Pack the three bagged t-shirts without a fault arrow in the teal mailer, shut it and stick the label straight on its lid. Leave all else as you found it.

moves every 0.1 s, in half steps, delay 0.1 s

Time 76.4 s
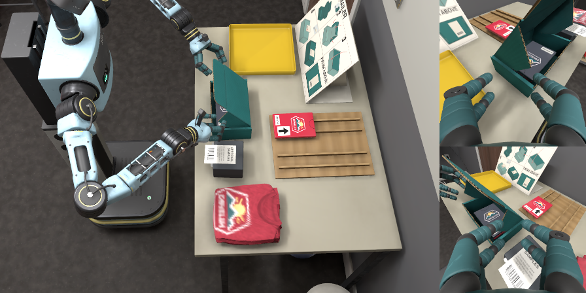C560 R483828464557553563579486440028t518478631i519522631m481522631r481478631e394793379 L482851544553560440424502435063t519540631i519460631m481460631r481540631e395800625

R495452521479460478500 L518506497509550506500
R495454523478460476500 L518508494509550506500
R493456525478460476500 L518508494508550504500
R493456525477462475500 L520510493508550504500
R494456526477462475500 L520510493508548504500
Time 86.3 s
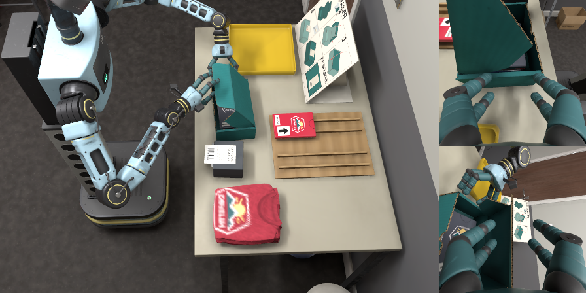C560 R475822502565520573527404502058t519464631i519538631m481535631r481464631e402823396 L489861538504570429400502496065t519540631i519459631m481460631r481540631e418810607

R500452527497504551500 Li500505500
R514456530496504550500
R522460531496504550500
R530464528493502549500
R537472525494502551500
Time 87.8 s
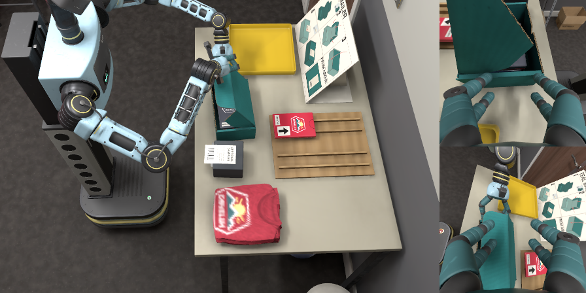C560 R491811512529570566591458504056t519464631i519536631m481536631r481464631e436809421 L490861538504570429400502496064t519540631i519460631m481460631r481540631e418810607

hold
hold
R498500501
Li500506501
hold
R498500501
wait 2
R493512500500498500500
R487528502
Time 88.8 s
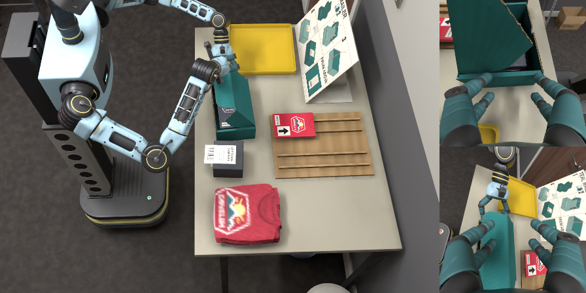C560 R491812512530569566590458504056t519464631i519536631m481536631r481464631e436810421 L490861538504570429400502496064t519540631i519460631m481460631r481540631e418810607

R479548505500496500500 Li500506500
R473560507500496500500
R470568506500496500500
R470570506500496500500
R473570507500494500500r500499500
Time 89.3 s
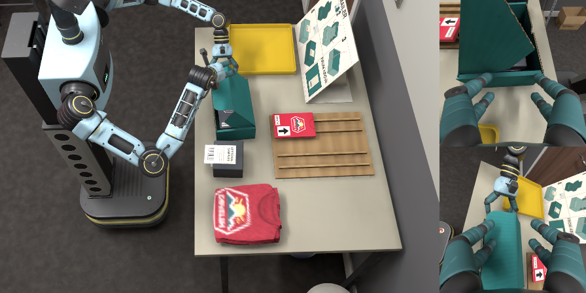C560 R486824513528569566590458507056t519464631i519536631m481536631r481465631e431816419 L490861538504570429400502496064t519540631i519460631m481460631r481540631e418810607

R477570506
R491566504500496503500
R502560503501498504500
R514556502
R518550502500500500500 Li500507500
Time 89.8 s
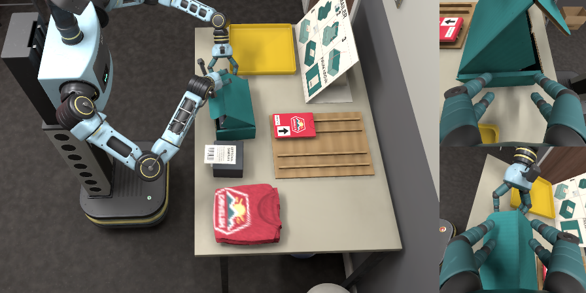C560 R484837514524570567591460509056t519464631i519536631m481536631r481462631e427821419 L490861538504570429400502496064t519540631i519459631m481460631r481540631e418810607

R521542502
R518534502499502496500r500503500
R513522501r500504500
hold
R503504500500500497500r500505500
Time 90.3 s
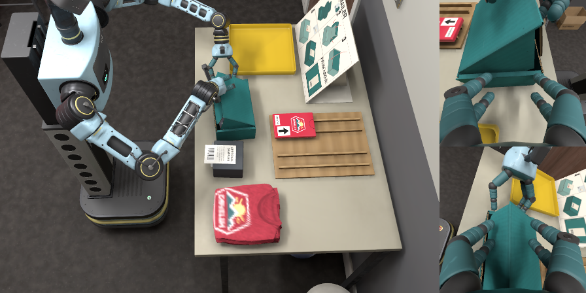C560 R487843514526570567591459509056t519464631i519536631m481536631r481461631e427822420 L490861538504570429400502496064t519540631i519459631m481460631r481540631e418810607

Rr500505500 Li500507499
Rr500506500
Li500508499
Li500508500
Rr500506500
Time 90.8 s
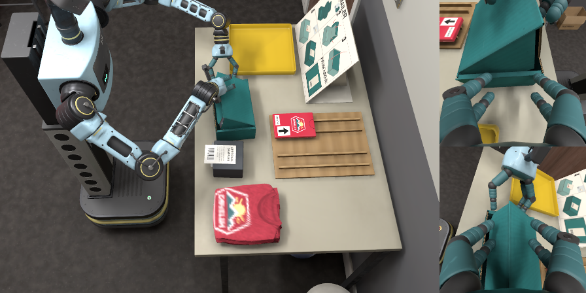C560 R487843515526570567590458509056t519464631i519536631m481536631r481462631e426822420 L490861538504570429400502496064t519540631i519459630m481460631r481540631e418810607

hold
R502506499501500494500r500507500
R499512498502500489500
R493522497502498482500r500506501
R489528498502498479500r500505501 Li500509501
R492532499501500487500
